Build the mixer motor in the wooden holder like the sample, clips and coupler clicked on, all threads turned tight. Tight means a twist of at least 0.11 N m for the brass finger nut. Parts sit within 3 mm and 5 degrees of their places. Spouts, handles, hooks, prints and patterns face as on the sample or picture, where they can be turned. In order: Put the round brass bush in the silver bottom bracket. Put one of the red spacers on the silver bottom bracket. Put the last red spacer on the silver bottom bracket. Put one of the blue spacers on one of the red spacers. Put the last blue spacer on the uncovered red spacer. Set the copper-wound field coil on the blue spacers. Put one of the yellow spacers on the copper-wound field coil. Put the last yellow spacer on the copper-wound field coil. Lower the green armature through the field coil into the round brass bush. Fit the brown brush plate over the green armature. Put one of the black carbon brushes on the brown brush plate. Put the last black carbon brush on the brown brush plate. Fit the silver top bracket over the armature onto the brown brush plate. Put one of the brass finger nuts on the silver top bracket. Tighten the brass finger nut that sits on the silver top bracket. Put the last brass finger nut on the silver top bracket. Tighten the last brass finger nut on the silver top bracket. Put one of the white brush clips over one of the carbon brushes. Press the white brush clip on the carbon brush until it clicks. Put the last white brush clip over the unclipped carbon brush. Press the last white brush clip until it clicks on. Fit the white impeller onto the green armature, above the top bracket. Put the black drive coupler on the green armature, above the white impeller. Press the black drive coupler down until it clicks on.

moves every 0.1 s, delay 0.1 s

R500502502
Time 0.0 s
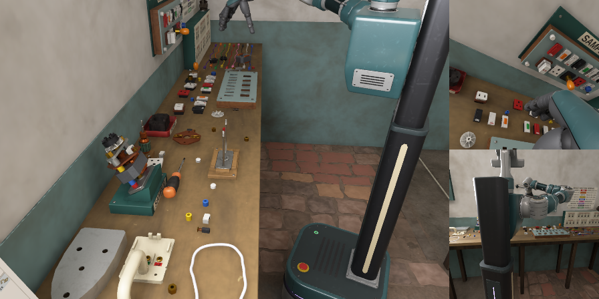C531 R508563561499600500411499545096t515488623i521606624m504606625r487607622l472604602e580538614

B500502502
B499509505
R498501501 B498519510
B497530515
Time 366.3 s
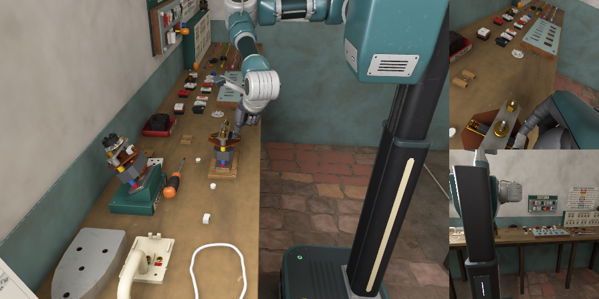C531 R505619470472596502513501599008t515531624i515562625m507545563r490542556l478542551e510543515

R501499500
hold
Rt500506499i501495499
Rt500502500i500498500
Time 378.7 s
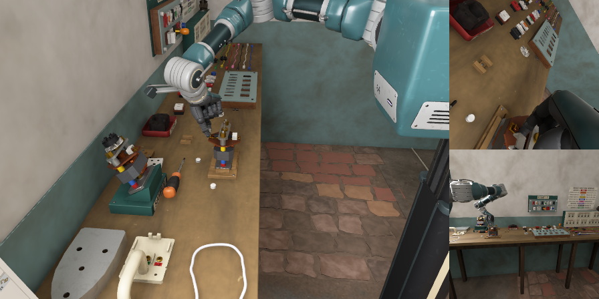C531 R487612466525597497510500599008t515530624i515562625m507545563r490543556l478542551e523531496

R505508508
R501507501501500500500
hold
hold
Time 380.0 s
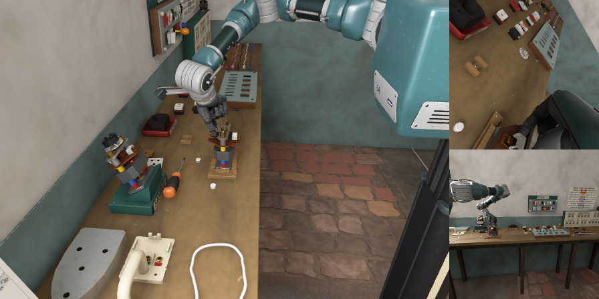C531 R490617471523597499508499600008t514530624i515562625m507545563r490543556l478542551e526532500

R501505499e498501498
Rt502509498e499499499
hold
hold
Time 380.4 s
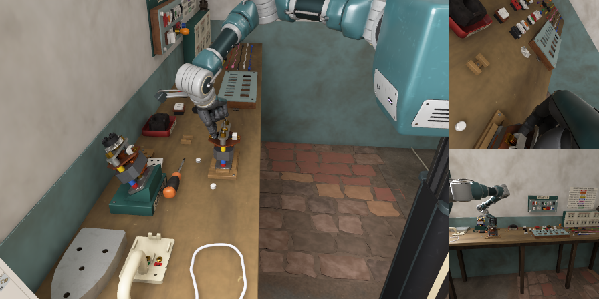C531 R490618471523597499508499600008t514530624i515562625m507545563r490543556l478542551e525532499

hold
hold
hold
R501499498
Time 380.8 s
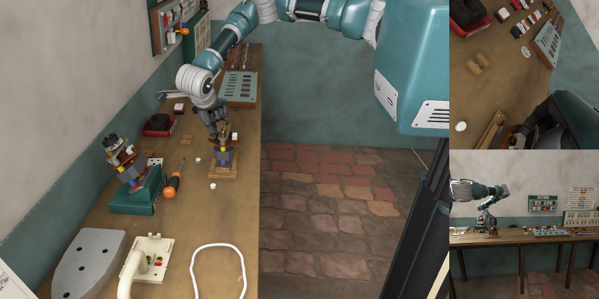C531 R490619472523597499508499600008t515530624i515562625m507545563r490543556l478542551e525533499

hold
hold
Rt500508498
R501499498t500504499i500496499
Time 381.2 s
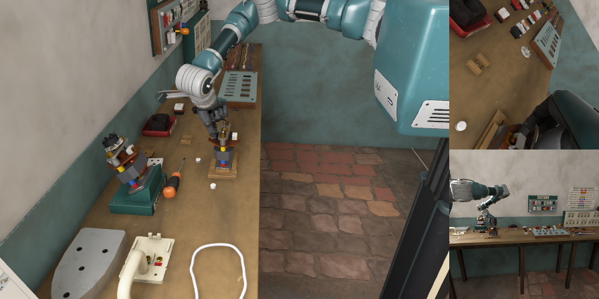C531 R490619471523597499508499600008t515531624i515562625m507545563r490543556l478542551e525533499

R501499498501501500500t500499500i500501500
hold
Rt500498500i500501500
Rt500498500i500501500
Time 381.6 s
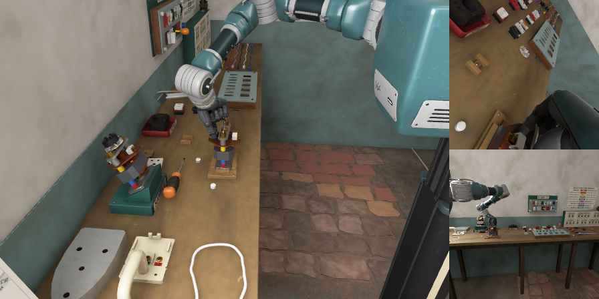C531 R490619471523597499509499600010t515529624i515564626m507545563r490543556l478542551e525533499

Rt500496500i500503500
Rt500497500
R501499499i500503500m500499503r500499502l500499501
R501494500m500499506r500496504l501498505
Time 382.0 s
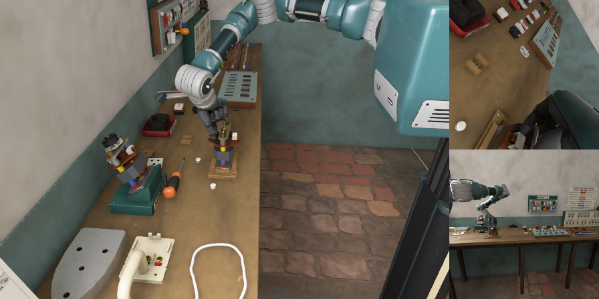C531 R490619471523597499509499600015t514526624i515567626m507545563r490543556l478542551e525533499

R501487501499500500500r500499505l500499504
R501487507m499500506r500499503l501498504
R502492514t501499501m499501504r500501504l501499504
R502499515r500501504l501500504
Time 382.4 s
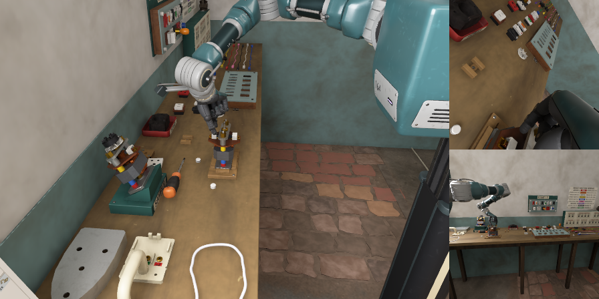C531 R490614473523597498509500600016t514526624i515569626m506544570r490541561l478539556e527531500

R502504510m500500502r500501503
R501506504r500500502
R501506500m500500502l500500501
R501507499m500500502r500499501
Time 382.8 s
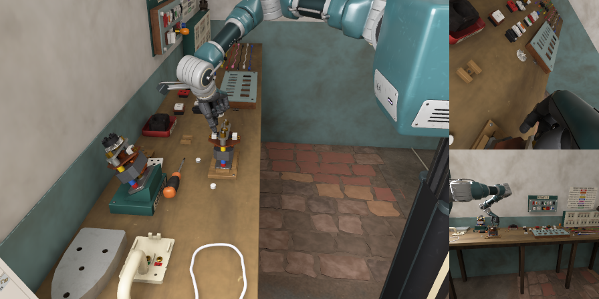C531 R490615477523597498509500600017t514525625i515569626m506544572r490541565l479539559e529531503

R502510500
R502513500t503499500r500499501
R503514500t504499500
R504514500
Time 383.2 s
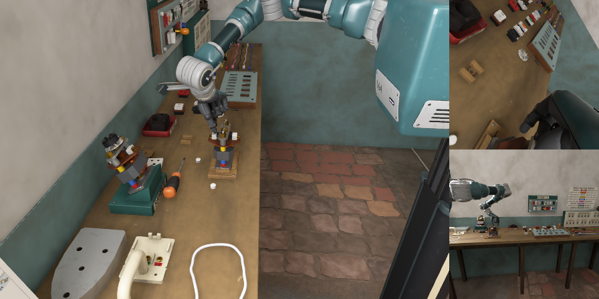C531 R490616477523597497509501600016t511526624i515569626m506544574r490540566l479539560e529531503

Rt507498501
hold
R505512500502500499500t509498502
Rt510498502
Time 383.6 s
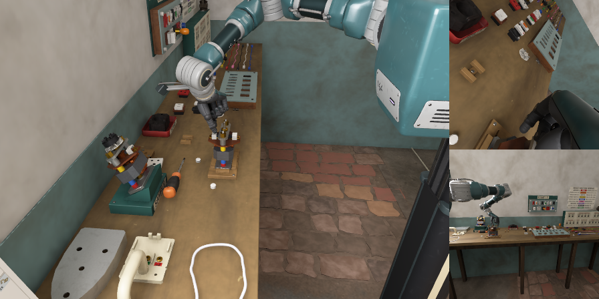C531 R489617477523597496509502600016t510526623i515569626m506544574r490540566l479539560e529532503

R503507499501500500500t511497502
R501501498
R500494499t511497502
R499488501t510497502
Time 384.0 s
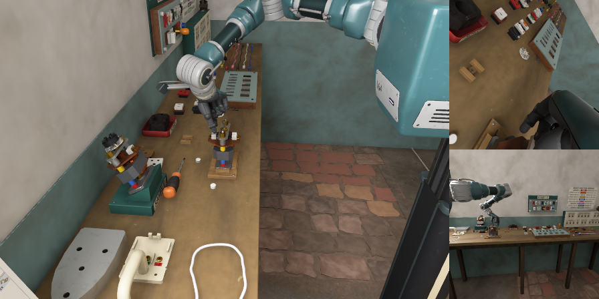C531 R490616477523597495510503600017t515525624i515569626m506544574r490540566l479539560e530531504

R501488516501500502500t502500501
R503493534501500503500t495501499i500501500
R504500547501501504500t493496499i500506500
R503506550501501504500t495494499i500507500
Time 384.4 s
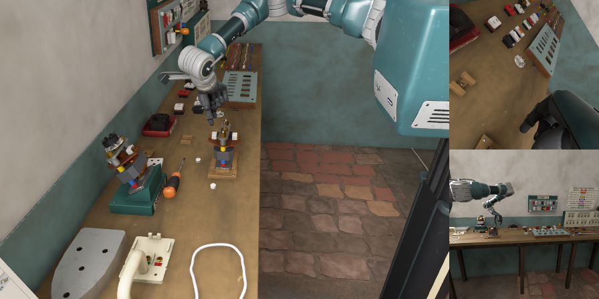C531 R490613488520598497509502600018t519524625i515569626m506544574r490540566l479539560e535529508

R501509550501500505500e524503517
R501510549501500505500e526505517
R502509549501501505500e526511516
R503509550501501504500e524513514
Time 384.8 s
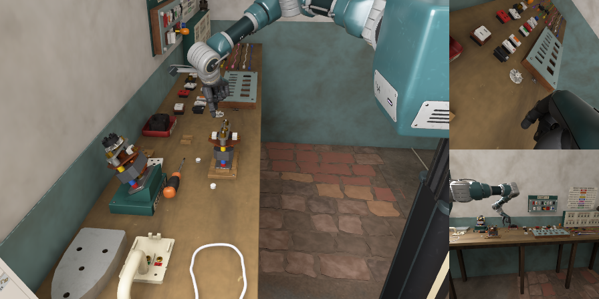C531 R490617510514599497510502599027t516518625i515576626m506544574r490540566l479539560e546531516

R502509550501501504500e521510511
R502509550502501505500e519506509
R502509549502500505500e515507507
R502509549501500504500e515511507
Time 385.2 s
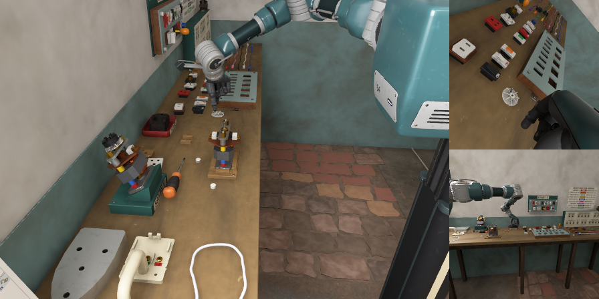C531 R490621532507600498512501599028t516518625i515576626m506544574r490540566l479539560e556535521

R502510550501501504500
R502511550501501505500
R501513543501500505500
R502516535501500504500
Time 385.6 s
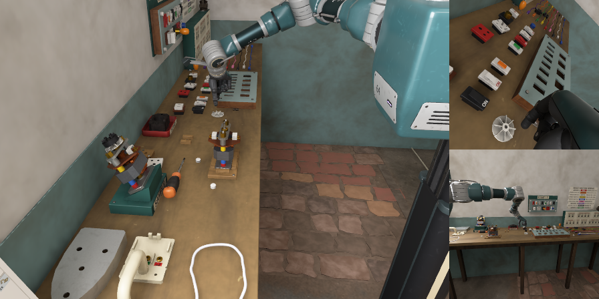C531 R491626554502600499512501599028t516518625i515576626m506544574r490540566l479539560e561539523

R501516521
R501514507
R501508499
R501503498
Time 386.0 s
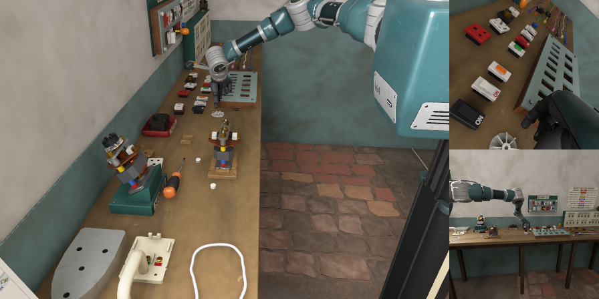C531 R491633562499600499512501599028t516518625i515576626m506544574r490540566l479539560e560542523

hold
hold
R501504498
R501510498
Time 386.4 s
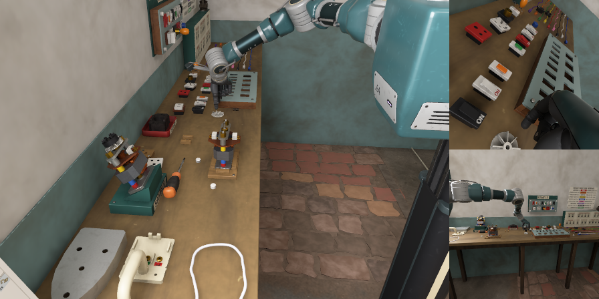C531 R491633562499600500512500599028t516518625i515576626m506544574r490540566l479539560e559542523

R501513499
R501513499
R501512499
R501509499
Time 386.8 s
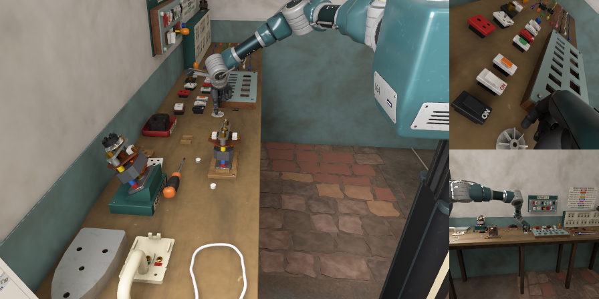C531 R491639562499600500512500599028t516518625i515576626m506544574r490540566l479539560e557545522

R501504498
hold
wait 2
R501500499
R501503499
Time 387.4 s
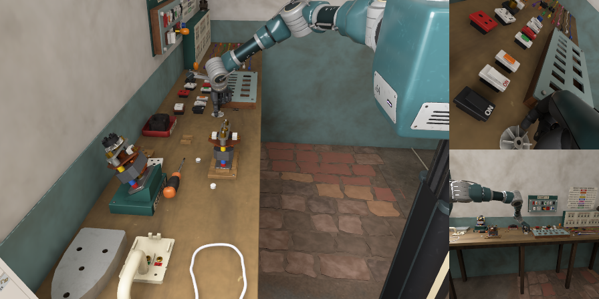C531 R491641562499600500512500599028t516518625i515576626m506544574r490540566l479539560e556546521

R501504499
R501504499
R501499499
hold
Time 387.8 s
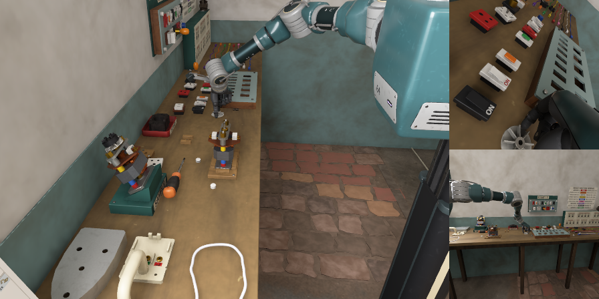C531 R491643562499600500512500599027t516518625i515575625m506544574r490540566l479539560e555547521

R501499499
hold
R501499498
hold
Rt499503500i499498500
R501500498t500506500i500492500
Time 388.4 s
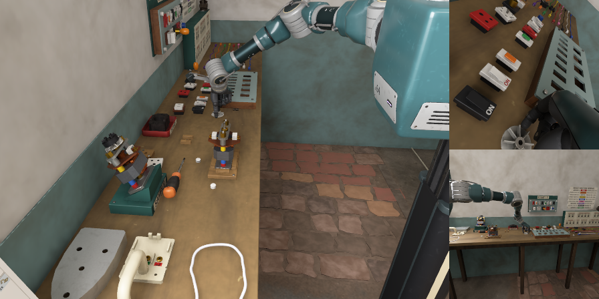C531 R491642562499600500512500599028t516518625i515576626m506544574r490540566l479539560e555547521

Rt500506500
R502501498t500505500
Rt500504500i500494500
Rt500504500
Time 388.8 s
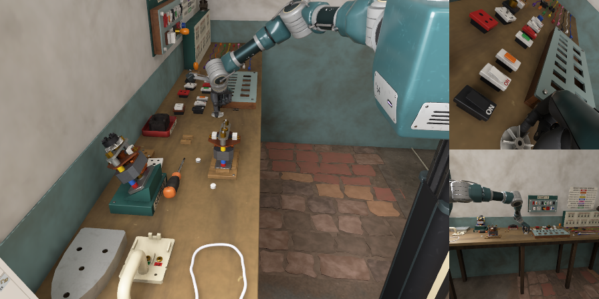C531 R491642562499600500512500599019t515524625i515571626m506544574r490540566l479539560e555547521

R501501499t500502499i500495499
Rt500507499i501491498m500499499r500500499l500500499
Rt501512498i502487497m500500497r500500497l501500497
hold
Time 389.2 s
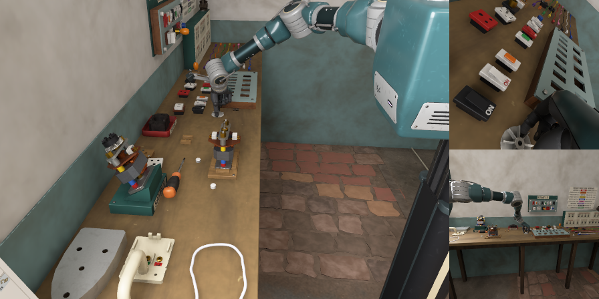C531 R491642562499600500512500599016t515525625i515568626m506544574r490540565l478539559e555547521

R501500498500500500500t501512497m500500497r500500497l501501497
R501499499i501488497m500500497r500500497l501500498
R501492499t500511497m500500497r500500497l500500498
R501483498m500500497r500500497l500500498
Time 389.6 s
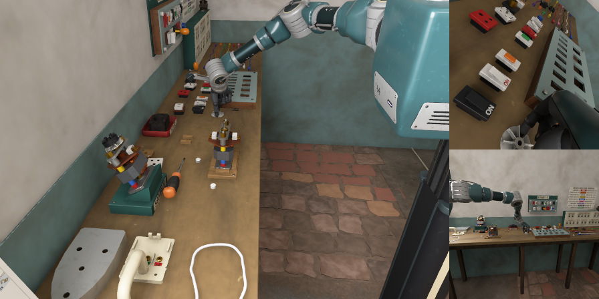C531 R491642562499600500512500599016t515525625i515568626m506544569r490540561l479540556e555547521

R502473488500496500500
R504467475501491500500m500500497r500501497l500501498
R505469462501486500500
R505475453500483500500m500500497l500501498
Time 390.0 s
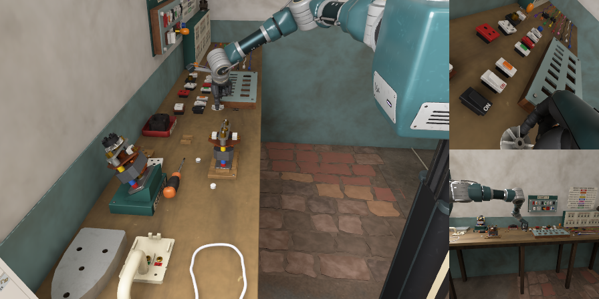C531 R491631555499600501503499600016t515525625i515568626m506544566r490541558l479540553e562542524

R504480450499482500500m500500497r499501498
R504481449500482500500
R505482449500481500500
R505482449500481500500m500501500r500502499l500501499
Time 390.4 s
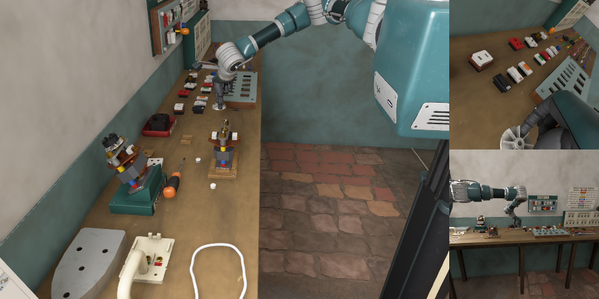C531 R493622534499600501476499597016t515525625i515568626m506544563r490541556l478541552e572539527

R505482450500481500500
R504481449500481500500
R505481449499482500500
R505482449499482500500
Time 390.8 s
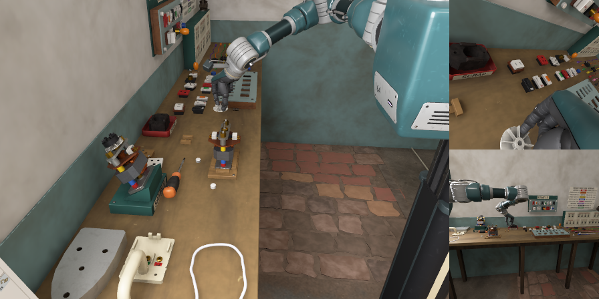C531 R495614512498600501450498587017t515525625i515568626m506545563r490543556l478542551e577538527

R505482450500481500500
R505482449500481500500
R505482449500481500500
R504482450500481500500
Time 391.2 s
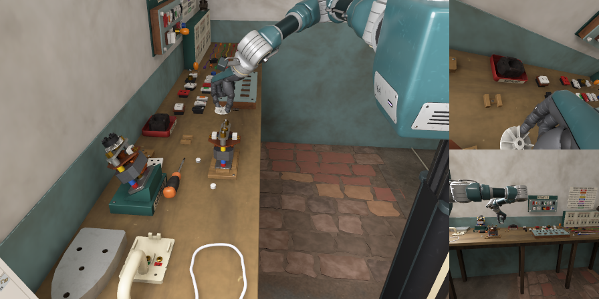C531 R496606491498600501428498569017t515525625i515568626m506545563r490543555l478542551e575538527

R504486453500483500500
R504491458499485500500
R504500472499490499500e487488496
R502508487500495500500
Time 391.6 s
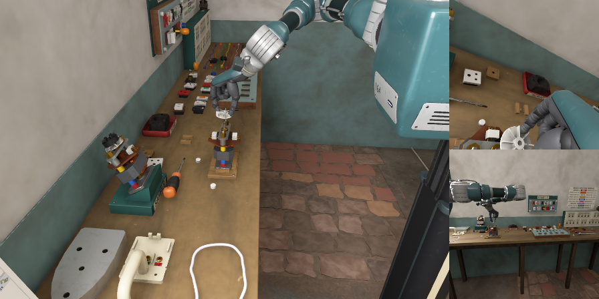C531 R498601472498600500413498550017t515525625i515568626m506545563r490543555l478542551e568536526

R501507495
hold
R501500499
R501500499
hold
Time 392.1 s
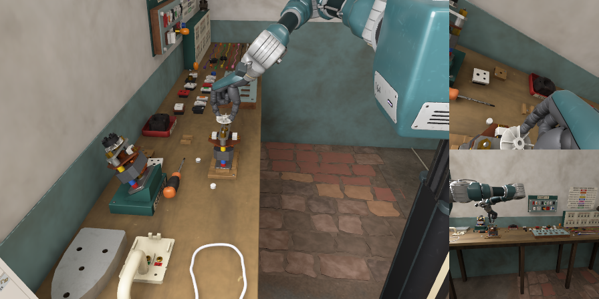C531 R498604470498600500412498548017t515525625i515568626m506545563r490543555l478542551e565534525

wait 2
R501499499499500500500
R501499499498499500500
R500499500498499501500
R500500501498499501500
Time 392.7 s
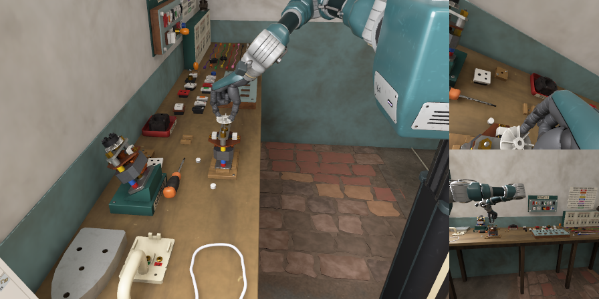C531 R498604470498600498412499547017t515525625i515568626m506545563r490543555l478542551e566534525

R500502500498499500500
R501505499
R501506499
R501505499
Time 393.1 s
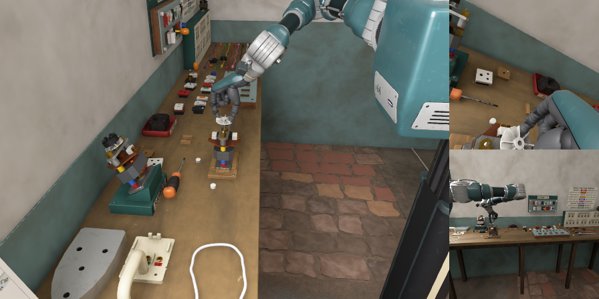C531 R498605470497600496411500546017t515525625i515568626m506545563r490543555l478542551e568535526

hold
R501499499
hold
hold
